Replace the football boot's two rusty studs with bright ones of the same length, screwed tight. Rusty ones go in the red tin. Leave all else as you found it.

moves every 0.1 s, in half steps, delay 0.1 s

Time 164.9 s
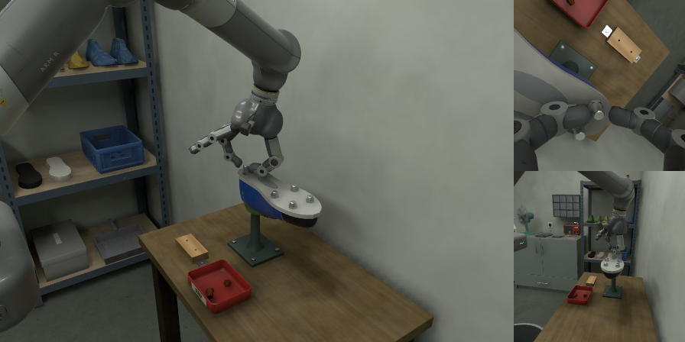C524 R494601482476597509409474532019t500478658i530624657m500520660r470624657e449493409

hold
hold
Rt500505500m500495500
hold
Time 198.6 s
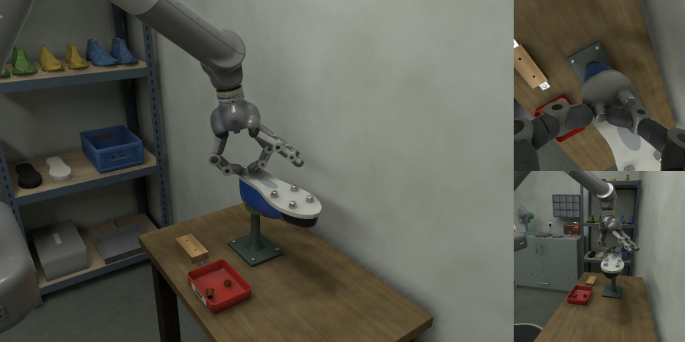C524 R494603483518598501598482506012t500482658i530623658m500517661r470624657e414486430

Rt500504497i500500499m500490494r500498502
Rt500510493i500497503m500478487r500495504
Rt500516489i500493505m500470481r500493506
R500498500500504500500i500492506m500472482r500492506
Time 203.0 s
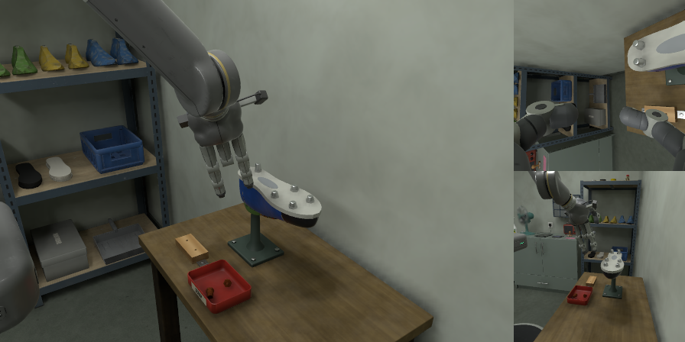C524 R480573467499557582529579446045t500465658i530622659m500533660r470625657e410468392

hold
hold
hold
hold
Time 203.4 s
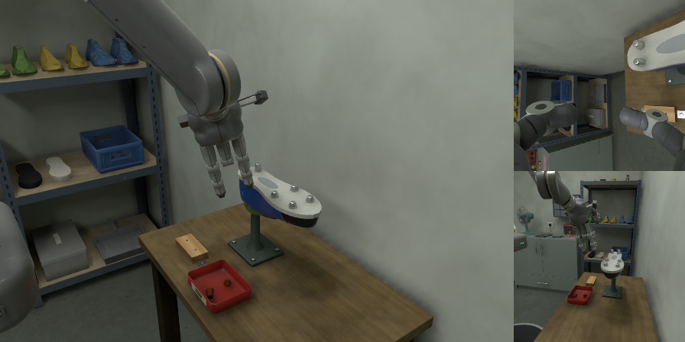C524 R480573467499557582529579446045t500465658i530622659m500533660r470625657e410468392

hold
hold
hold
hold
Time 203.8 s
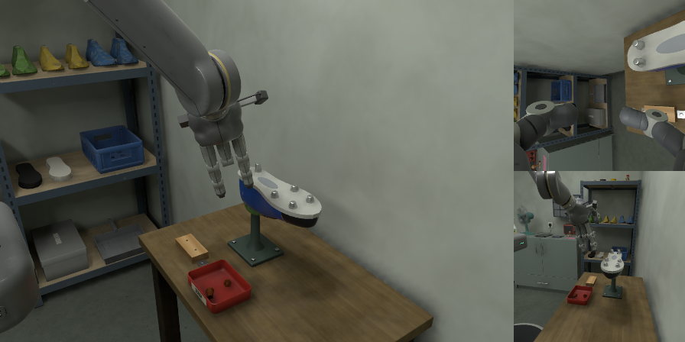C524 R480573467498557582529579446045t500465658i530622659m500533660r470625657e410468392

done
